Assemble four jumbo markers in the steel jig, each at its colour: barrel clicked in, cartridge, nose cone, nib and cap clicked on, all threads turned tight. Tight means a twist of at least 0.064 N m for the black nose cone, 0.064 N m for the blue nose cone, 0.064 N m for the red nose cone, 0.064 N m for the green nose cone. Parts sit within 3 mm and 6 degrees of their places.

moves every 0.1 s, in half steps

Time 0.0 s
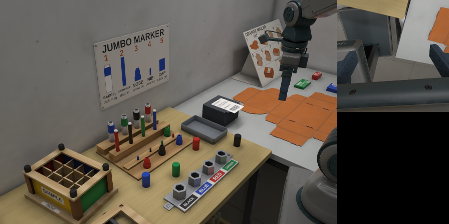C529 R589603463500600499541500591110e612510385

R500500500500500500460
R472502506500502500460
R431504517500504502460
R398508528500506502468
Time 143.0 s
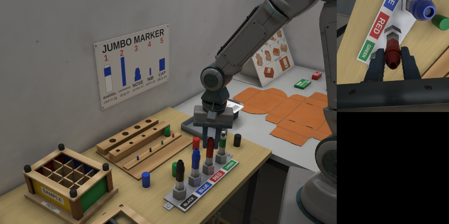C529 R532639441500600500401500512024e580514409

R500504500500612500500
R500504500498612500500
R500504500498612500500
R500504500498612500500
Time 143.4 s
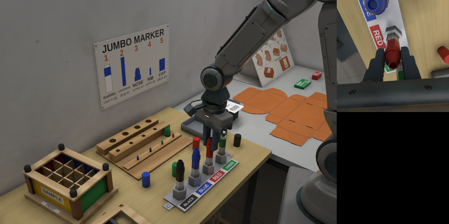C529 R532639441500600500447500585024e579514407

R500504500500612500500
R500504500500614500500
R500504500500614500500
R500504500498612500500
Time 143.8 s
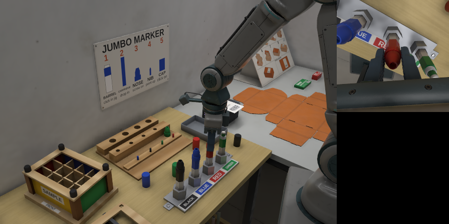C529 R532639441500600500524500597024e577514405

R500504500498612500500
R500504500498612500500
R500504500500612500500
R500504500500612500500
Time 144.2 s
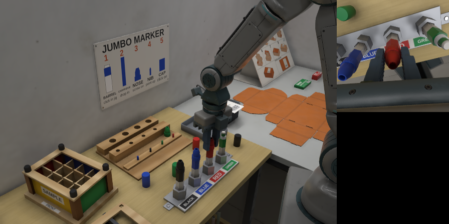C529 R532639441500600500586500552024e575514403

R500504500498614500500
R500504500498614500500
R500504500498612500500
R500504500500612500500
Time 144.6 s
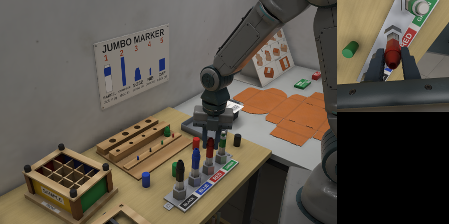C529 R532639441500600500599500485024e573514401

R500504500500612500500
R500504500500612500500
R500504500498612500500
R500504500498612500500
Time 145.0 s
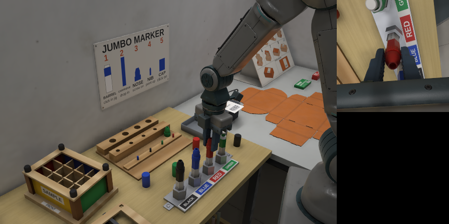C529 R532639441500600500550500414024e571514398

R500504500500614500500
R500504500500614500500
R500504500500612500500
R500504500500612500500
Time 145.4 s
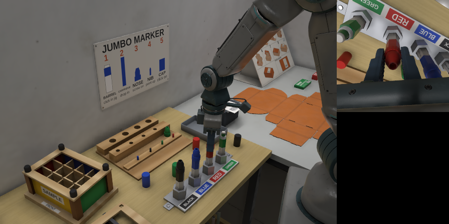C529 R532640441500600500483500401024e569515395

R500502500500590500500
R500502500500548500500
hold
hold
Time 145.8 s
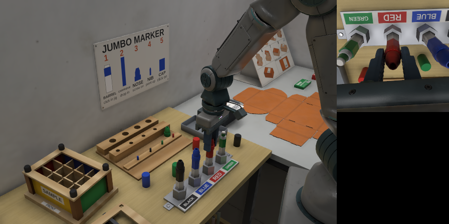C529 R532640441500600500438500422024e567515393

R500502500500500500515
hold
hold
hold
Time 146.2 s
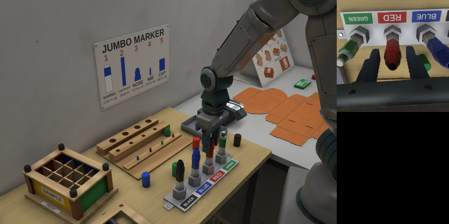C529 R532640441500600500438500422039e567516393

R502494500
R502466500
R500436500500498500500
R495420508500486500500
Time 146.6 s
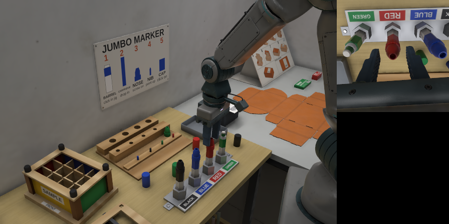C529 R532634441499600500438500421039e572513392

R488430521500468500500
R473466542500438498500
R462502557500410498500
R457524566500396498500
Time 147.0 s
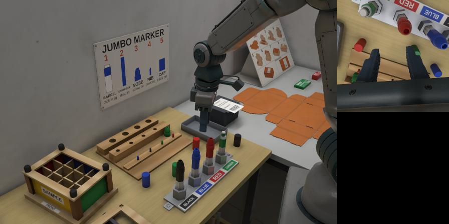C529 R526626450500600500483500401039e572514394

R457528566500394500500
R459530565500394502500
R459532565500394502500
R459532565500394500500
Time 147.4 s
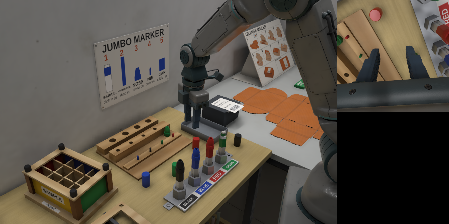C529 R518632463500600499554499416039e560520404

R459532563500394500500
R461532563500394502500
R461534563500394502500
R461534563502394502500
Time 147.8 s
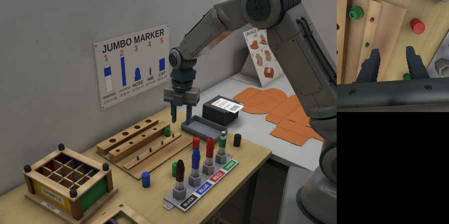C529 R510639476500600499597500475039e553528418

R461538561502394500500
R461538561500394500500
R463542559500394500500
R466546553500398502500
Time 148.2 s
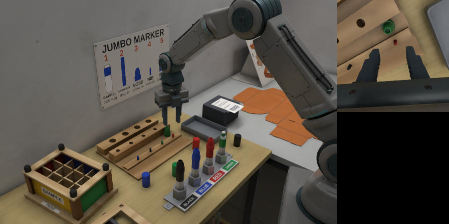C529 R503646487501600499592500540039e549538432

R473546542502410502500
R484530525502444502500
hold
R500498500500496500500
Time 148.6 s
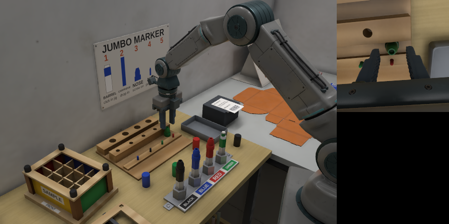C529 R499652493500600500567500574039e549545440

hold
hold
hold
R500518498
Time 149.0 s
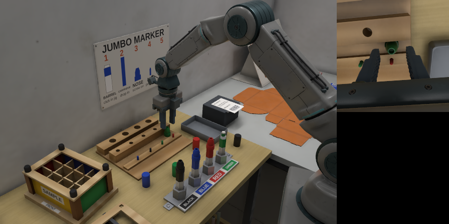C529 R499652493500600500567500575039e549545440

R500538498
R498550498
R498544498
R500530498
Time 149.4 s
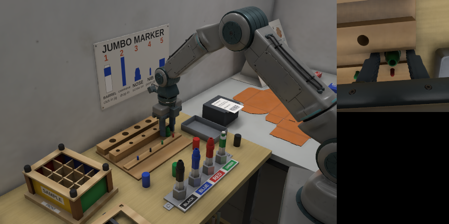C529 R499661493500600500567500574039e546549442

R500516498500500500461
hold
R500502500
hold
R502496500500494500500
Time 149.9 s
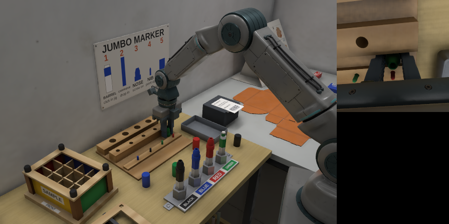C529 R499663493500600500567500574023e546550442

R509470493500466500500
R521440484500434500500
R536426471500406500500
R547434460500392500500
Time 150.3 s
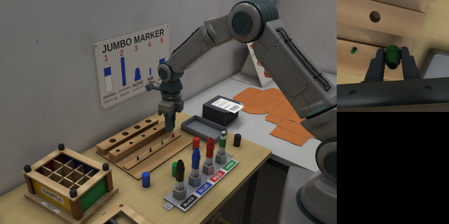C529 R503653490500600500532500595023e553542441

R555442454500386500500
R558446451500386500500
R560452449500384500500
R560456449500384500500
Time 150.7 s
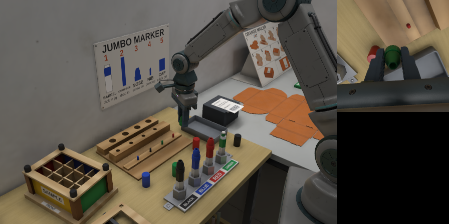C529 R514642480500600500454500589023e569529436

R560458447500384500500
R562458447500386500500
R564462445500386498500
R566466445500384498500
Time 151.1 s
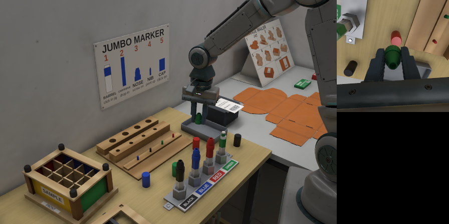C529 R525635470499600500407499537023e583520428

R566472445500384498500
R566480445500386500500
R562498449500390500500
R551516456500400498500e534488479
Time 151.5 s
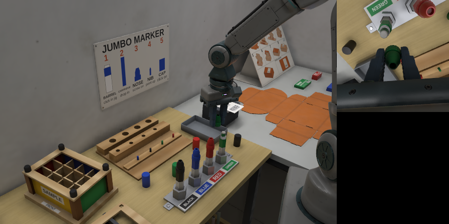C529 R539630459500600500409500458023e593514416

R530516474498436498500
R511508491498474500500
hold
hold
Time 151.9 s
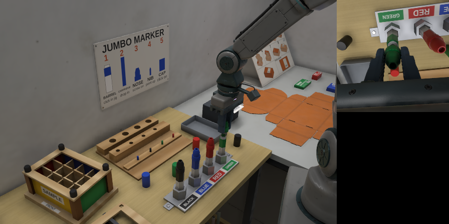C529 R544632454500600499431500427023e596513416

hold
R498504502
R498510502e503508518
R498520502e507512532
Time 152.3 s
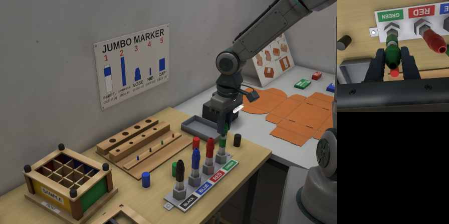C529 R544634454500600500431500427023e596514418

R500528502e503514534
R500526500e498510526
R500518500
R500508500
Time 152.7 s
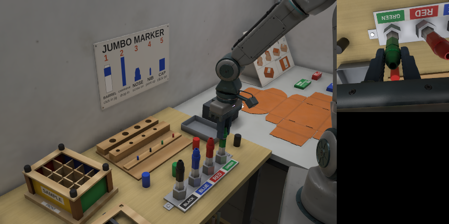C529 R544638454500600499431500428023e597516423

R500504500
R500502500
hold
R500502500500506500508
R500502500500544500500
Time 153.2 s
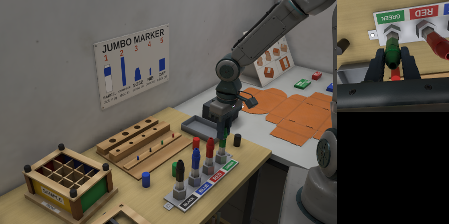C529 R544638454500600499430500428024e596516423

R500504500500586500500
R500504500500610500500
R500506500500616500500
R500506498500618500500
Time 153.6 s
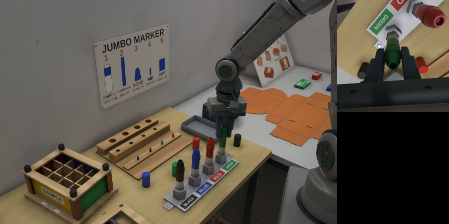C529 R544638454500600500401500488024e593515420

R502506498500618500500
R500504498500616500500
R500504498500616500500
R500504500498616500500
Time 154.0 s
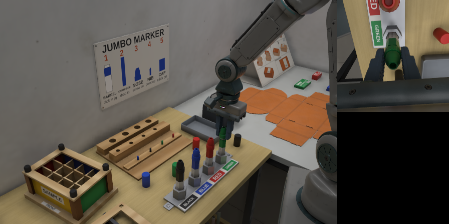C529 R544638454500600500430500571024e589514416

R500504500498618500500
R500504500500618500500
R500504498500616500500
R500504498500616500500
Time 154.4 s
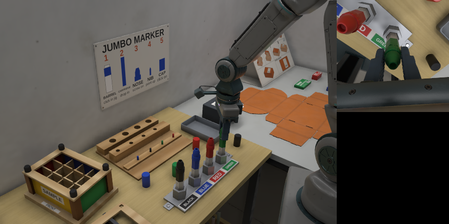C529 R544638454500600500494500600024e586514414

R500504498498616500500
R500504498498618500500
R500504500500618502500
R500504500500616500500
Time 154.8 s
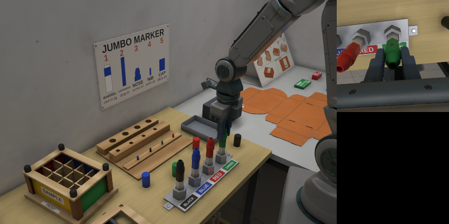C529 R544639454500600500575500566024e584514412

R500504500500616500500
R500504500498618500500e494502498
R498504500500618502500
R498504500500616502500
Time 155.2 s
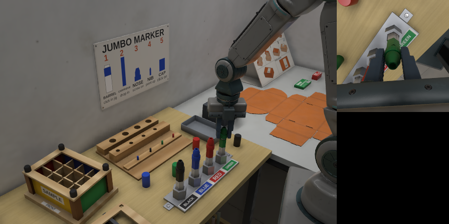C529 R544639454500600500600500491024e582514410

R498504500500616500500
R500504500498616500500
R500504500500618502500
R500504500500618502500
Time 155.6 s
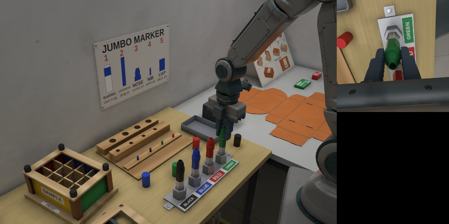C529 R544639454500600500570500428024e580514409

R500504500500618500500
R500504500498616500500
R500504500500616500500
R500504500500616500500
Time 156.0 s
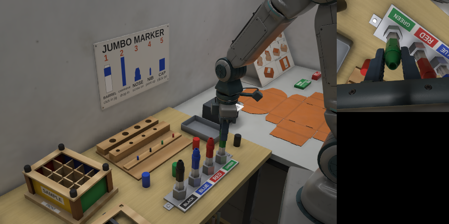C529 R544639454500600500486500401024e578514407

R500504500500612500500
R500504500500588500500
R500504500500560500500
R500504500500544500500
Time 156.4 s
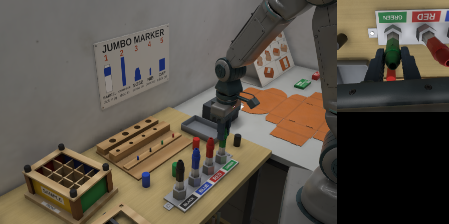C529 R544639454500600500438500421024e576514405

R500504500500542500500
R500504500500542500500
R500504500500536500500
R500504500500522500500
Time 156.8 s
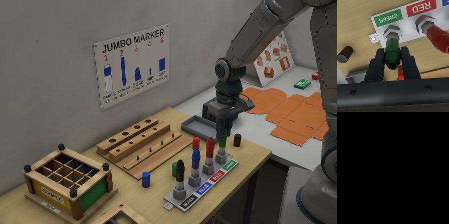C529 R544639454500600500418500443024e574514404

hold
hold
R500504500500500502510
R500504500500500502509
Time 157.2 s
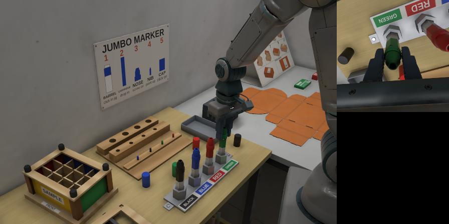C529 R544639454500600500417500444026e573515403

R500504500500500500500
R500500500
R500498500500498500500
R500498500500468500500
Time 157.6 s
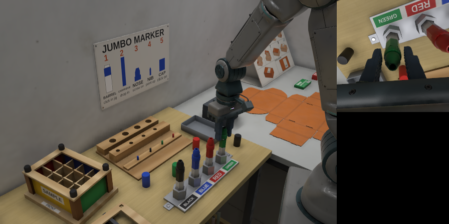C529 R544639454500600500418500443033e573515403

R500498500500424500500
R500498500500392500500
R500496500500384500500
R500496500500384500500
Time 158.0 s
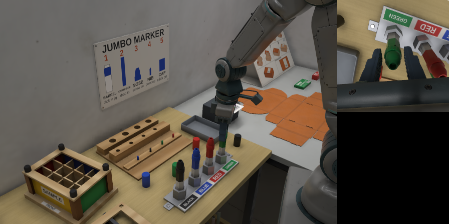C529 R544639454500600500478500402033e575514405

R500496500500384500500
R500498500500382500500
R500500500500382500500
R500500500500384500500
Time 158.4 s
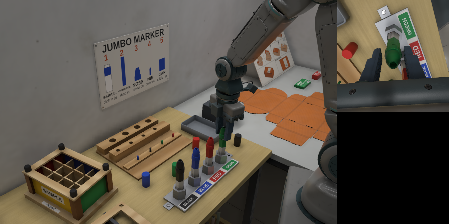C529 R544638454500600500557500418033e578514406

R500500500500384500500
R500500500500382500500
R500500500500382500500
R500500500500384500500
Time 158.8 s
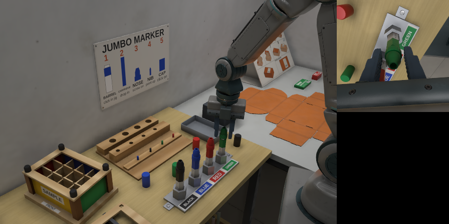C529 R544638454500600500599500486033e580514408

R500500500502384500500
R500500500502382500500
R500500500500382500500
R500500500500384498500
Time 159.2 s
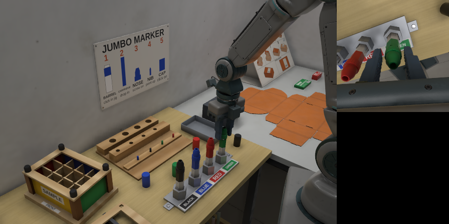C529 R544638454500600500577500563033e582514410

R500500500500384498500
R500500500500382500500
R502500500500382500500
R502500500500384500500
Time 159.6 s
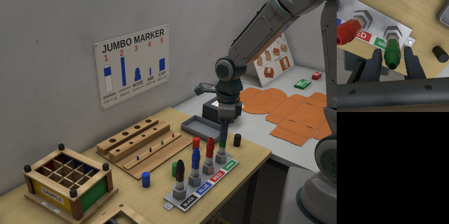C529 R544638454500600500516500599033e583514411

R500500500500384500500
R500500500500384500500
R500500500502382500500
R500500498502382500500
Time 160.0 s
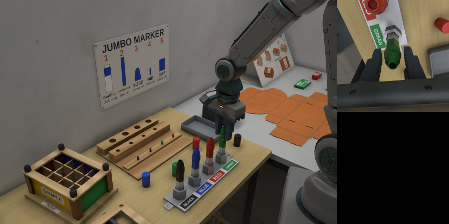C529 R544638454500600500431500572033e585514413

R500500500500384500500
R500500500500384500500
R500500502500384500500
R500500500500382500500
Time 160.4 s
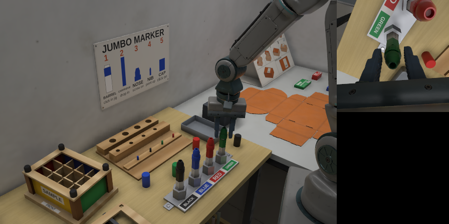C529 R544638454500600500400500498033e588514415

R500500500500384500500e517502517
R500500500500396500500
R502500500500414500500
R500500500500426500500e522504520
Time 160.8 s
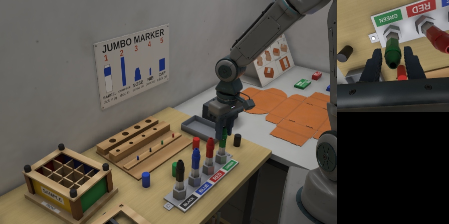C529 R544638454500600500424500435033e591515418

R500500500500442500500e530506528
R500500502500468500500
R500500500
hold
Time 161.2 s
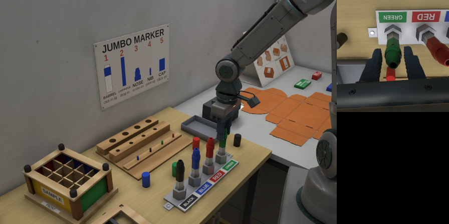C529 R544638454500600500439500421033e594515421

R500500498500502500489
hold
R500500500
hold
R500500500500504500500
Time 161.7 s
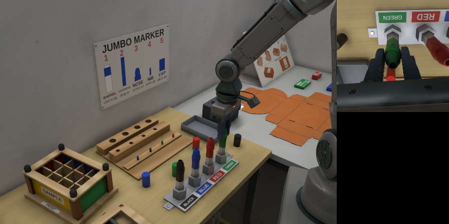C529 R544638454500600500439500421024e594515421

R500502500500540502500e504502504
R500502500500584502500
R500504500500612500500
R500504500500618500500
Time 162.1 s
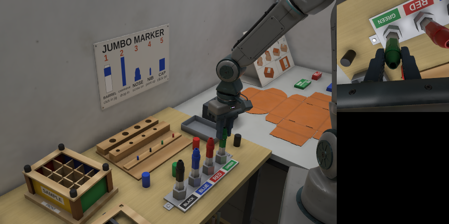C529 R544638454500600500409500458024e593515420

R500504500500618500500
R500504500498618500500
R500504500498618500500
R500504500500618500500
